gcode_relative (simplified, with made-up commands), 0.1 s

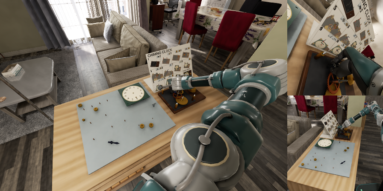R 341 -649 64, -5 -26 -96, 72 -68 14, 10, tips 14 30 125, 23 54 127, 6 55 125, -10 42 57, -21 41 51. Base. Head -49 47. Camera 104 -66 644, 45 -51 -73, -75 -66 0

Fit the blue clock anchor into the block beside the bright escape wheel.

G91 G1 X0.0 Y0.0 Z0.0 A0.0 B0.0 C0.0 S23.4
M100 (thumb) 0.0 2.3 0.0
M100 (index) 0.9 7.6 0.2
M100 (ring) 0.0 0.0 2.0
M100 (little) 0.0 -1.0 3.0
